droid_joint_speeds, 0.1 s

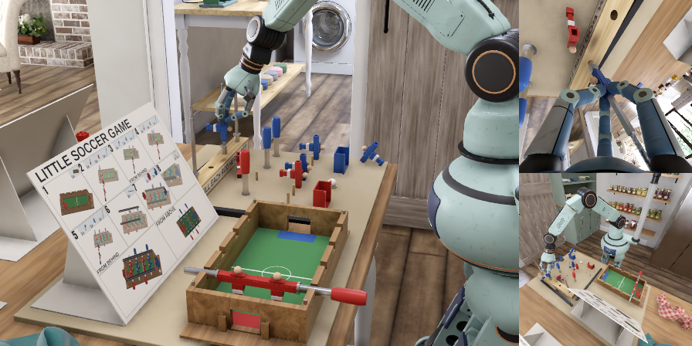R joints 26 47 82 31 26 -49, 635 -259 156, 44 0 -90, 90 -4 44, 7, tips 0 -8 146, 12 5 146, -13 6 146. Torso joints 315. Base. Camera 125 1243 661, 25 -89 -39, -96 -26 -2

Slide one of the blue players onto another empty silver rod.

[0.01, 0.07, -0.05, 0.03, -0.01, -0.03, 1.00, 0.000, 0.000, 0.000, 0.030, 0.016, 0.027, -0.029, 0.010, 0.019, 0.000, 0.000, 0.000, 0.00]
